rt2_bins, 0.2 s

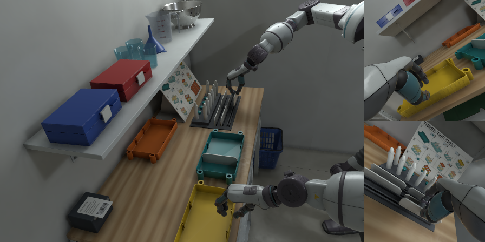R 598 -479 85, 0 0 -100, 94 -35 0, 0, tips 21 48 152, 33 67 154, 9 67 153. L 774 357 89, 32 -11 -94, -89 32 -34, 20, tips 21 -38 153, 34 -78 155, 9 -79 155. Base. Camera 870 963 883, 4 -83 -55, -99 3 -12

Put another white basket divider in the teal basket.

0 128 129 134 128 128 130 255 128 128 128 128 128 128 128 128 128 128 128 128 128 128 128 212 128 128 128 128 128 128 128 128 128 128 128 128
